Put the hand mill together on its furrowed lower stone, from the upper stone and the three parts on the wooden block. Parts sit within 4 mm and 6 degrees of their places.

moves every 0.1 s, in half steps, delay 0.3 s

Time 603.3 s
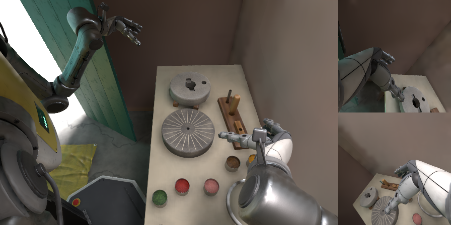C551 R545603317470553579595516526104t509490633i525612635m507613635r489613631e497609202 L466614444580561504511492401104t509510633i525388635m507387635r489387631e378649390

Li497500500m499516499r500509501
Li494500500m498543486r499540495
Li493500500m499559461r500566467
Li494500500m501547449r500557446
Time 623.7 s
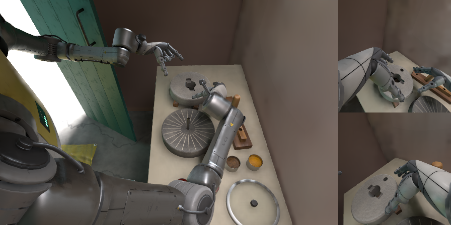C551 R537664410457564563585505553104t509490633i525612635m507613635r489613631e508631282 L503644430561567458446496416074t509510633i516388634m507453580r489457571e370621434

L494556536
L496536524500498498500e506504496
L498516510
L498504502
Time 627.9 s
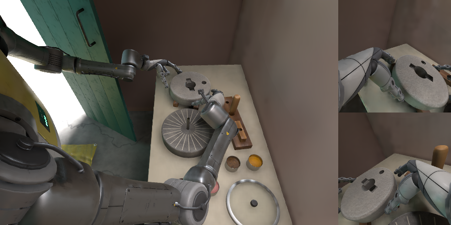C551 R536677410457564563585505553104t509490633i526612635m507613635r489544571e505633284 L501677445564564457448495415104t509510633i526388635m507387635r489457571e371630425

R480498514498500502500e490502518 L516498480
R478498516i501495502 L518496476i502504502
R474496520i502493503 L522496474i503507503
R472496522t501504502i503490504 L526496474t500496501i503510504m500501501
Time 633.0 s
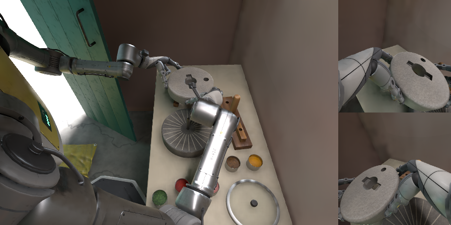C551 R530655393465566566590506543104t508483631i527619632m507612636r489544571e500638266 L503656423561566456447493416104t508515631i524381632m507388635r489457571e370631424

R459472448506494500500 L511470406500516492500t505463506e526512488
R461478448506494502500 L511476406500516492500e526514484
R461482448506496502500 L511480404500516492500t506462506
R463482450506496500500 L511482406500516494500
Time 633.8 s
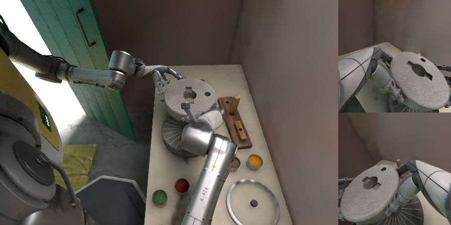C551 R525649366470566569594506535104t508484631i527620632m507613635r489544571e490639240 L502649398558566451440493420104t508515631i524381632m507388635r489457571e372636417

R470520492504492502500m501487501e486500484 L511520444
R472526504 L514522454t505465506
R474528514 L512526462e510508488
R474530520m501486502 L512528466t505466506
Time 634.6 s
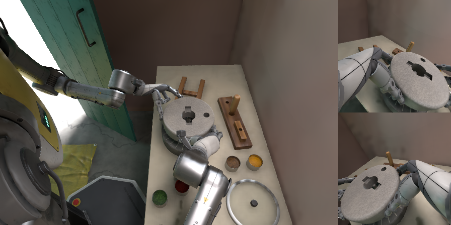C551 R523661350473566570595506531104t508485631i527621632m507614635r489544571e480638226 L500662383555565448436493423104t508515631i524381632m507388635r489457571e370642407

R476498524506490500500 L514494470t505468507
Rt505535507m501485502 L514486470t505467507
hold
Rt505536507 Lt505467507
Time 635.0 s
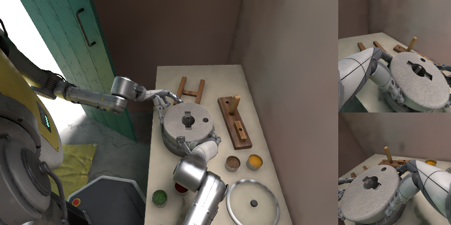C551 R523669350473567570595506531104t508485631i526621632m507613635r489544571e479639226 L500669383555566448436493423104t508515631i524381632m507388635r489457571e369644403

Rt505537507 Lt505466506
R478488526t506537507 L516486472500510494500m502507501
R478494526506490502500t505537506 L518490472t505465506
R478498526 L516494470
R478496526m502484502 L516494470t505464506
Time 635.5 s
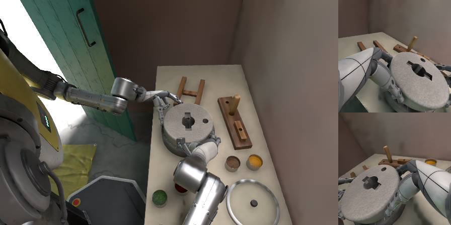C551 R523670350473566570595506531104t508485631i526621632m507613635r489544571e479639225 L500670383555566448436493423104t508515631i524381632m507388635r489457571e369644403

R476496524 L514494470t505463506
R474496524t506538506 L514494468500510494500
L514496468
Rm501483502
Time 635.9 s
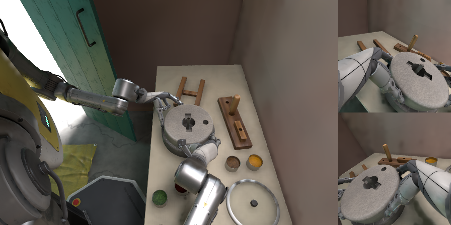C551 R523672350473566570595506531104t508485631i526621631m507614635r489544571e479639226 L501672383555566449436493423104t508515631i524381632m507387635r489457571e369644402

Rt505537506 L514494470t505464506i509542507
Rt505536506i505457508 Lt505465506
R476494524t503525506i503473508m500488502 Lt503476506i506526507m500507501
R480494520t501517505i500483506m500493501r500500498 L512494474t501484504i502515505m499505501r500500499
R484494516t501511503i500490504m500495500 L508494480t501490503i501509503m499504500
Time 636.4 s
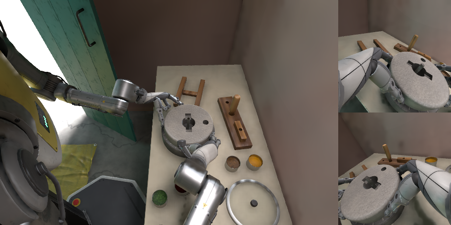C551 R523673350473565571595506531104t508485631i527621631m507614635r489544571e479639226 L501673383555566449436493423104t508514632i525381632m508387635r489457571e369644402

R490496506t500503501i501497501m501498500r500500499 L502496488t500497501i501503501m501501500
R498496498t500501500i503499500m502499500r500500501 L498496498t500499500i502502501m502501500r500500501
R504496490r500500502 L492498508t500500499r500500501e494488522
R510496480m501499501e522480482 L486498518t500501500e488486526
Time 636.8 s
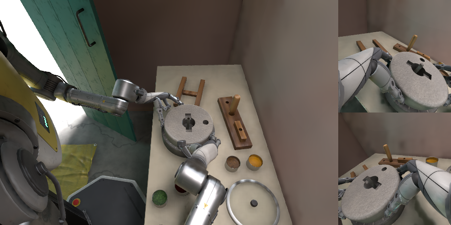C551 R523672350472565571594506532104t508485631i524622631m505615635r489544570e480638225 L501672383555565448435494424104t508515631i522379631m506386635r489457570e369644402

R516498474 L482498524t500501500e484484526
R518494474i500502499 L482494526t500499501i501502501e486486524
R512480482t500502501i499500500 L486482520t500496502i501504502m499501501e490486524
R508464488t500503502i499498501m500499500 L490466512i501505502e494486526
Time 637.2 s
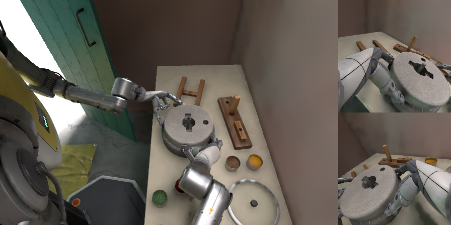C551 R525672347470564570594506535104t508486631i527618633m507614635r489544571e483635223 L499673385554565446433495426104t508515631i525381632m508387635r489457571e368643405

R504446490i500497501 L490446510t500497501i500504502e498480532
R506432488t500503501i500498501 L490432510i500503501e500476538
R504428492 L492426508e504476540
R502432496 L494432504e508480534
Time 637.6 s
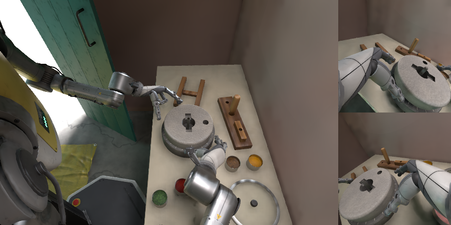C551 R527669344470564570593506535104t508487632i526615634m507614635r489544571e486631219 L497669389554565446433495426104t508512632i526384634m507387636r489457571e365640410

R500446498i500499500 L498446502e510484526
R498464500 L498464500t500499500e508488518
R498482500 L498480500e506494510
R498492500 Le504498504
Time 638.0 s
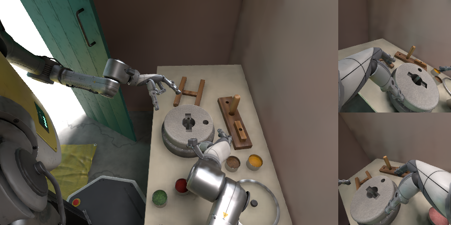C551 R529653342470564570593506535104t509490633i526613635m507613635r489544571e489628216 L495653391554565446433495426104t509511633i525390636m507388636r489457571e365635417

hold
hold
hold
hold
L498498502
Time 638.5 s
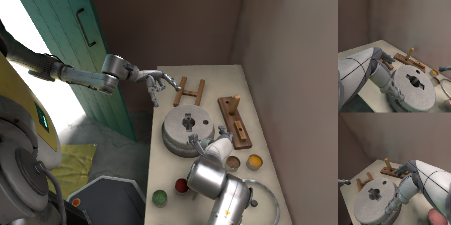C551 R529650342469564570593506535104t509490633i526612635m507613635r489544571e490627216 L496650391554565446433495426104t509510633i525390636m507388636r489457571e366634420

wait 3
Li500498499m500502500
Li497498499m499520497
Li494498499m498551480
Li493496498m499557459
Li494496498m501543453
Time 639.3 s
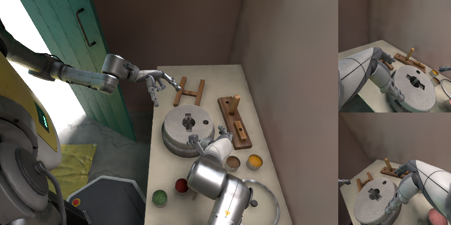C551 R529650342469564570593506535104t509490633i526612635m507613635r489544571e490627216 L496650391554565446433495426104t509510633i525390636m507388636r489457571e366633420

Lm502517468
hold
Lm500501493
Lt500499501i500499500m500500495
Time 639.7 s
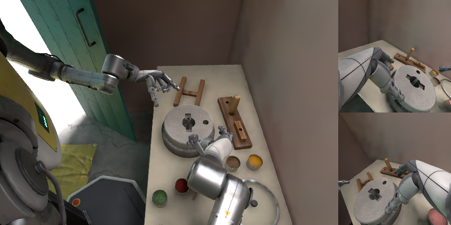C551 R529650342469564570593506535104t509490633i526612635m507613635r489544571e490627216 L496650391554565446433495426076t509510633i519390635m505444607r489457571e366633420

R504496490502504500500 L508498496502502500500t501493501i500502500
R512494476502510498500 L526496492506506502500t502490501i500506500
R524492458504516498500 L550492485512514506500t502490500i500509500
R535490444506522498500 L570488479518520508500t501494499i500510500
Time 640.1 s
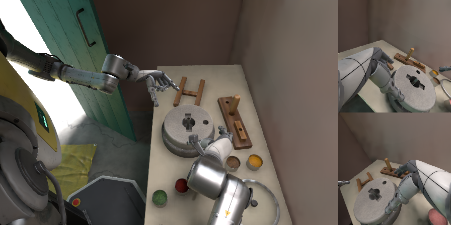C551 R529650342469564570593506535104t509490633i526612635m507613635r489544571e490627216 L496650391554565446433495426072t509510633i516391635m507453582r489457571e366633420

R543490432506528498500 L584486477522522510500t501496499i500510500e620464543
R547490424508530496500 L592486473524524510500t501494500i500511500e630456539
R547490426508530496500 L594486473524526510500t502491500i500511500
R541490432508528496500 L596486473524526510500t502489500i500511500
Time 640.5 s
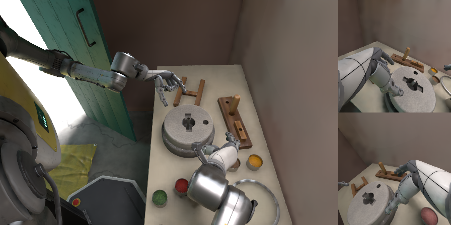C551 R534649334478563575597504525104t509490633i526612635m507613635r489544571e485626211 L505649388547571447426498432056t511499634i516400635m507453580r489457571e380631424

R531490446506522496500 L596490473524526510500t502489500i500505500
R522492464504516498500 L596496471524526510500t502490500i500505500
R512496480502510500500 L596506471524526510500t500496500i500506500m500500499
R504498492 L596516473524526510500t500486498i501518497m500500497r500499498e618438469
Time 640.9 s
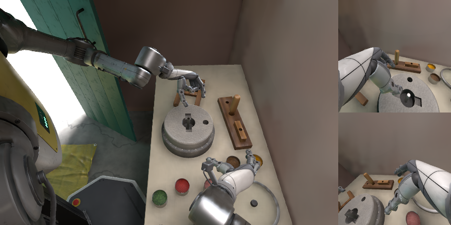C551 R545647319496559581600501504104t509490633i526612635m507613635r489544571e474626204 L525648382532582453415503447040t512490634i516414635m507453580r489457571e407621430

Re494506508 L594526473524526510500t500502500i500501500m499500500r500500501e612440457
L592534471524524510500t500500501i500496500m500500501r500500501e607448439
L584542471522522508500t499504501i499491501e597460425
L576544475520520506500
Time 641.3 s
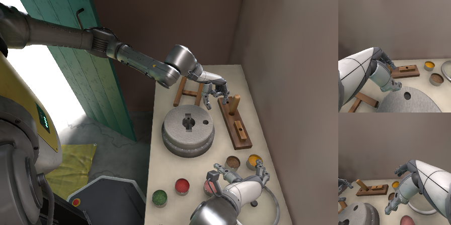C551 R549646313503557582600500496104t509490633i526612635m507613635r489544571e470627203 L543649377518591462407504463029t513482634i517420635m507453580r489457571e433609426

L558538481516516504500
L538530488512512502500
L520518494
hold
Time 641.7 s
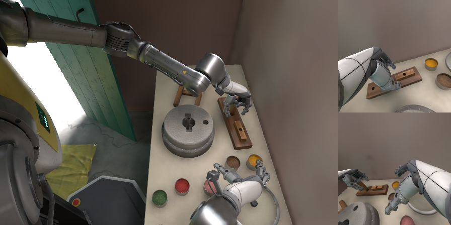C551 R549646313503557582600500496104t509490633i526612635m507613635r489544571e469627204 L562658372505597476402501481028t513480634i516419635m507453580r489457572e454599411

hold
hold
L496500500502500500500
hold
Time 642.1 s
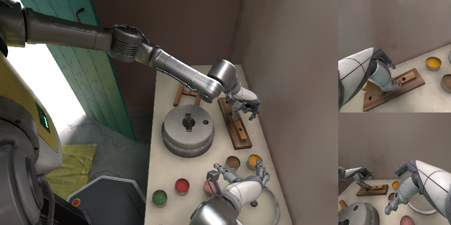C551 R549646313503557582600500496104t509490633i526612635m507613635r489544571e469627204 L570663369502598482401500489027t514480634i516419635m507453580r489457572e460597403

L498502498t500497500i500501500
L496516496t500499500
L496532494t500494499i500504500m500500499r500500499
L496538492500502500500t500498500i500501500m499500500r500500499
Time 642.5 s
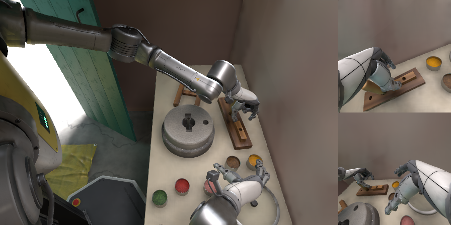C551 R549646313503557582600500496104t509490633i526612635m507613635r489544571e469627204 L570664370502599483401500489027t514480634i516419635m507453580r489457572e460597403

L498536492t500499500m500500501r501500500
L498534494t500496499i500505499m500500499r500500499
L496530496t500499500i500501500m500500501r500500501
L496526494t500498500i500502500m500499500
